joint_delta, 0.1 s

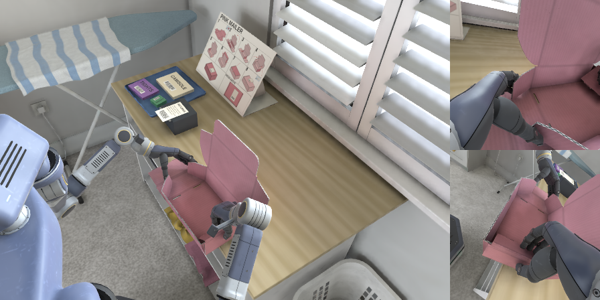R joints 22 56 -53 82 76 -92 -41, 470 -25 817, -9 -1 -100, 2 100 -1, 30, tips 13 26 124, 21 68 124, 4 74 125, -13 72 121, -28 69 109. L joints 86 31 -65 98 78 -73 6, 469 253 799, 6 -75 -65, -100 -4 -4, 96, tips 15 11 123, 21 -115 119, 4 -104 125, -12 -102 122, -28 -102 104. Torso joints 444. Base. Camera 181 -528 1773, 36 59 -72, 85 -52 -1

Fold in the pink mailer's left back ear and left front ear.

R499496494495493502499485t503514497i500495500m500498500r500498500l500500500 L495490494511487504516499t500496501i500501501m500499500r499504500l500502502
